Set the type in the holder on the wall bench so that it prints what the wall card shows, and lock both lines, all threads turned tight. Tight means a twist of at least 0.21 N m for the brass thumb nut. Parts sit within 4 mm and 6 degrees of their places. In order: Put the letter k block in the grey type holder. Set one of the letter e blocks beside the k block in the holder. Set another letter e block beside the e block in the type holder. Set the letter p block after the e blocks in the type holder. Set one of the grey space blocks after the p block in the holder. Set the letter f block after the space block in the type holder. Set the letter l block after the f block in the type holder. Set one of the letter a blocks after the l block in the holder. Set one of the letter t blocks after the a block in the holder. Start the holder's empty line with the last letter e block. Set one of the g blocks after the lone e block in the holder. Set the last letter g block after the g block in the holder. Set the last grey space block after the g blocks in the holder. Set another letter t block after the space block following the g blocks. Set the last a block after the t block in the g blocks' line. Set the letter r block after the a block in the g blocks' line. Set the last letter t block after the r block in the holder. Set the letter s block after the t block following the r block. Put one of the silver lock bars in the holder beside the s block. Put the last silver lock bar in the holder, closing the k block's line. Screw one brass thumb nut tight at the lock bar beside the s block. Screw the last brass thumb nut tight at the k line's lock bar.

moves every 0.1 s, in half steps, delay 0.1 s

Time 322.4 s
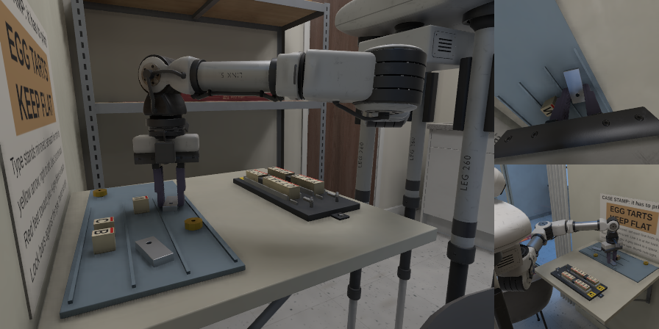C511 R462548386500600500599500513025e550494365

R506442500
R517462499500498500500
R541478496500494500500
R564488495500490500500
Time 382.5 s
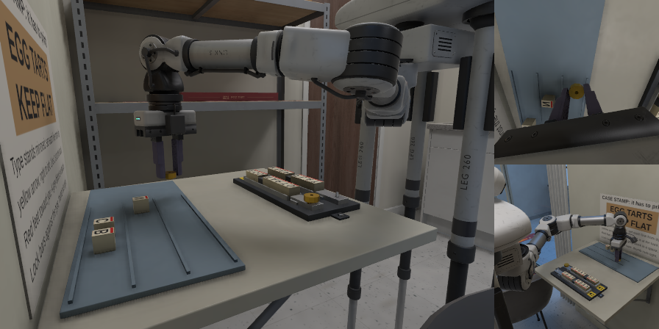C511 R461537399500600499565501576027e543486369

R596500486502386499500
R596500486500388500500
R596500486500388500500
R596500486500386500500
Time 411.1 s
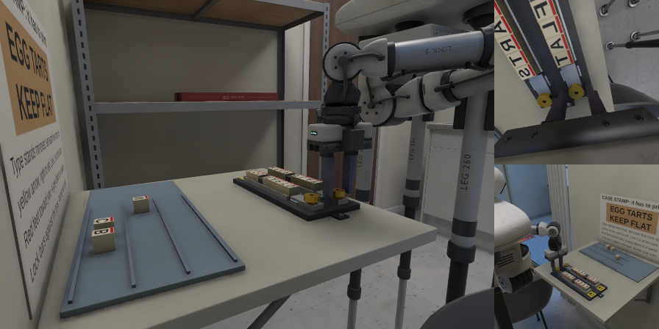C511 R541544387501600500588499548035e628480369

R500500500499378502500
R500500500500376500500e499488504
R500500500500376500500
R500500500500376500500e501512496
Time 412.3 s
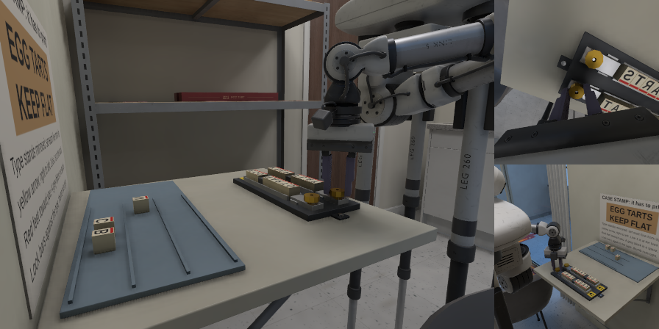C511 R541544387500600501409500541027e629474371

R500500500500552500500
R500500500500580500500
R500500500500600500500
R500500500500610500500e500520494
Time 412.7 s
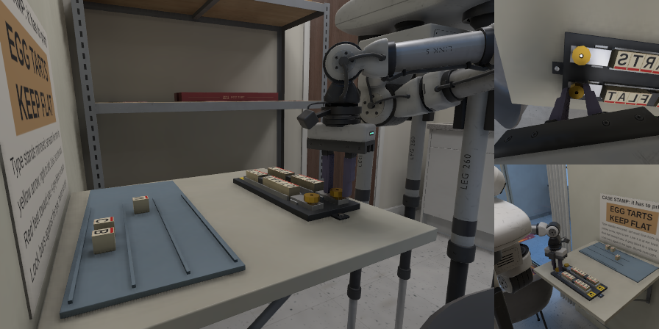C511 R541544387500600501433500574027e629480369

R500500500500612500500
R500500500500612500500
R500500500500612500500
R500500500500612500500
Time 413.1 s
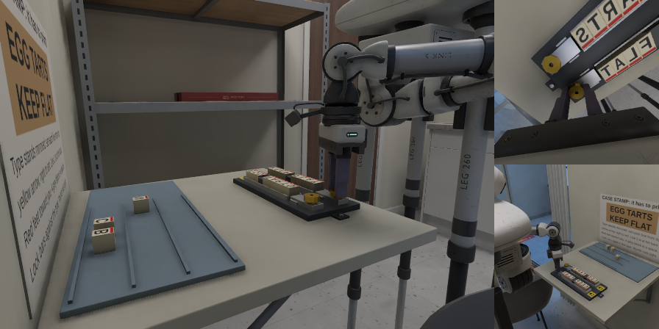C511 R541544387501600500506500600027e628486367

R500500500500610500500
R500500500502596501500
R500500500502574501500
R500500500500542500500
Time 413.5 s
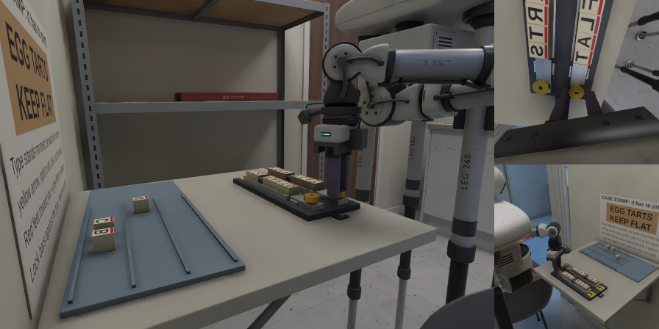C511 R541544387500600500570499571027e628492366

R500500500500516500500
hold
hold
R500500500500514500500
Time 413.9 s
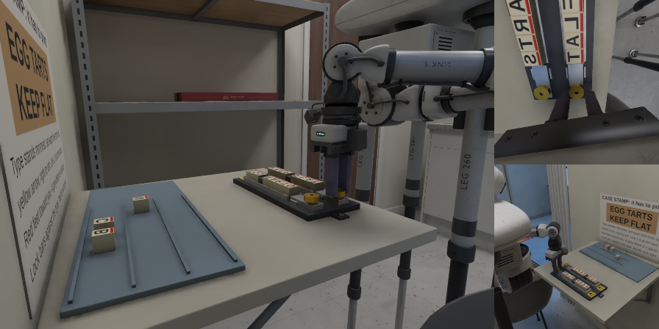C511 R541544387500600500578499562027e628494366

R500500500500528500500
R500500500500540500500
R500500500500548500500
R500500500500554500500
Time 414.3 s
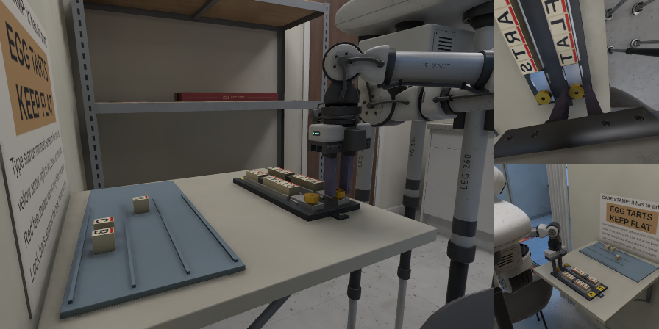C511 R541544387500600500590499544027e627495365

R500500500500554500500
R500500500500554500500
R502500501500554500500
R502500501500554500500e503486503
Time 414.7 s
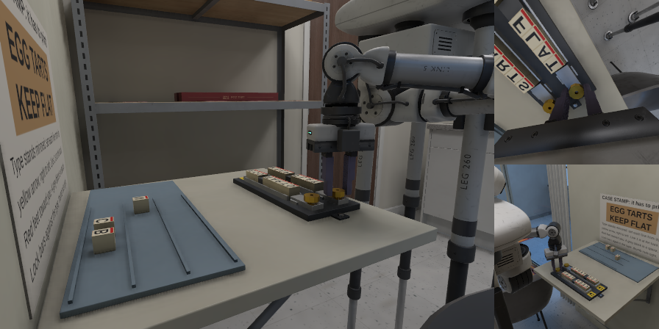C511 R541544387500600500600500507027e627498365

R502500501500554500500e509474505
R502500501500554500500
R502500501500554500500
R502500501500542500500
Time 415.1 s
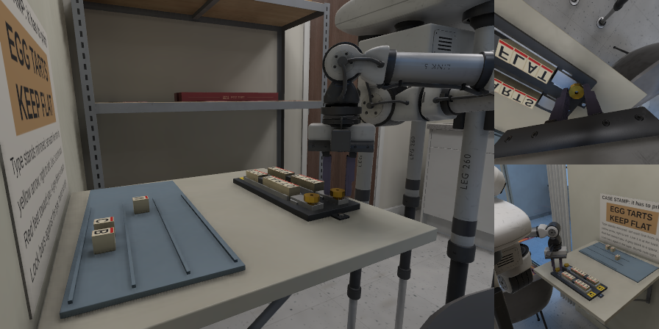C511 R541544387500600500595500469027e627496365

R502500501500528500500
R500500500500494500500
hold
hold
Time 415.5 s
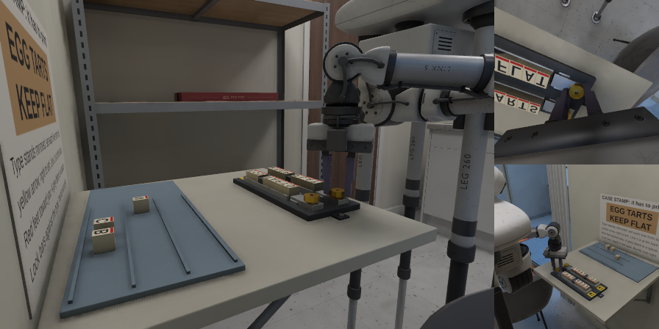C511 R541544387500600500592500460027e627497365

hold
hold
R500500500500510500500
R500500500500522500500
R500500500500530500500
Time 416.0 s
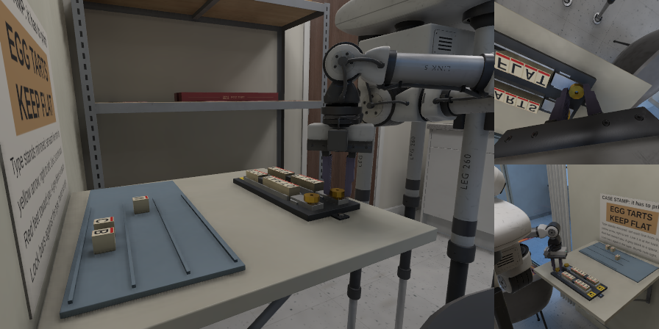C511 R541544387500600500591500459027e627497365

R500500500500530500500
R500500500500520500500
hold
hold
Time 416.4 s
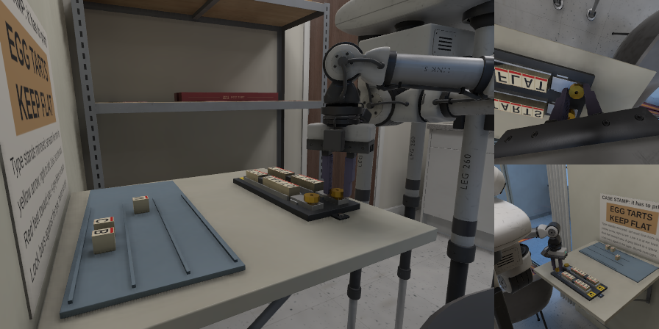C511 R541544387500600500582500443027e627499365

R500500500500502500512
hold
hold
hold
hold
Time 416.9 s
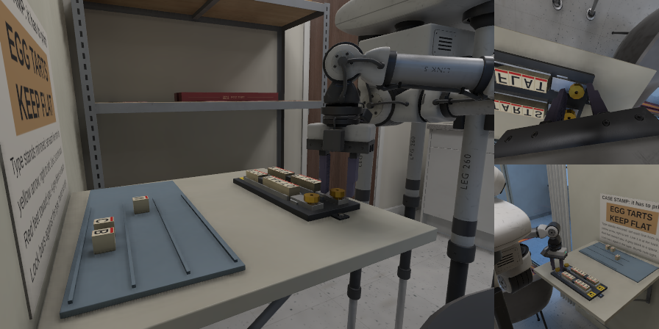C511 R541544387500600500582500443039e627499365

hold
R500496500
R500480500
R502466501e503462505
R504468501e510450509
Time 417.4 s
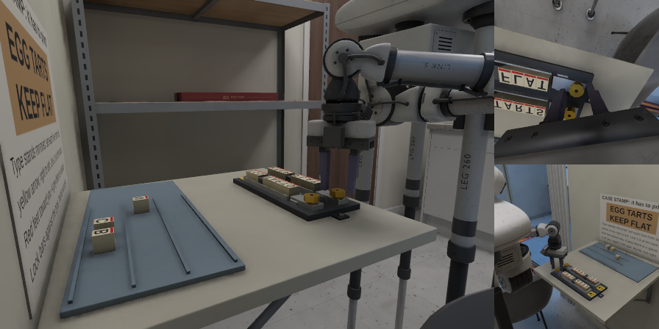C511 R541541387500600500582500442039e627498365

R512476502e514456515
R527470502
R543454503
R560436504e561460548
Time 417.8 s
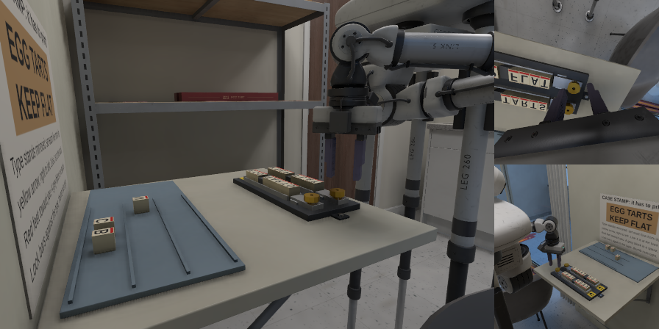C511 R544535387500600500582500442039e630490368

R567426506e571442563
R561434506e562456559
R547452504501500498500e546468548
R529472501e529470536
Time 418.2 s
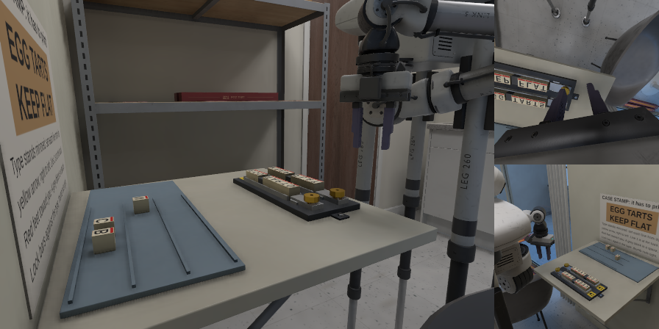C511 R557521389499600500582501442039e644481379

R515484500e517472526
Re507484512
hold
hold
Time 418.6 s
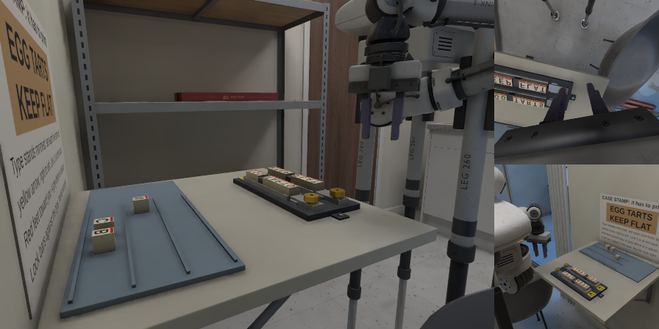C511 R560518389500600500582500442039e648477384

hold
hold
hold
hold
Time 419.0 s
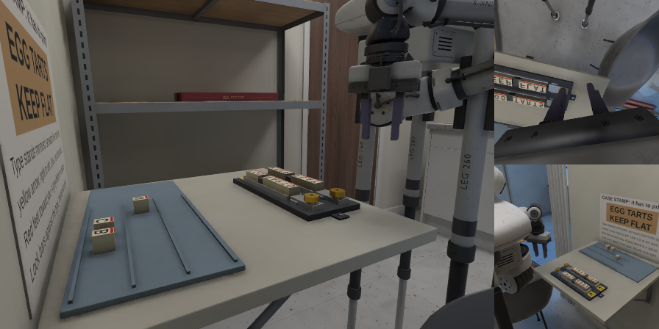C511 R559518389500600500582500442039e648476384

hold
hold
hold
hold
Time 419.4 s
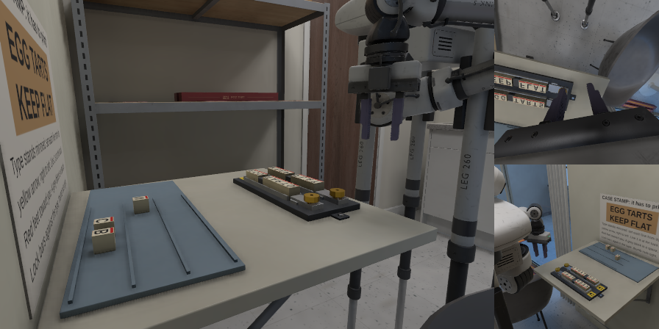C511 R559518389500600500582500442039e648476384

done
